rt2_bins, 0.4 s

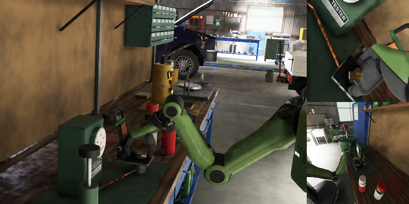R 572 -306 75, -2 -30 -96, 99 -11 1, 60, tips 15 10 124, 21 88 125, 4 82 125, -13 84 121. Camera 599 992 552, -5 -98 -22, -100 4 6

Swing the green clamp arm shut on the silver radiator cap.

0 129 131 177 118 102 136 100 128 128 128 128 124 128 128 127 128 128 128 128
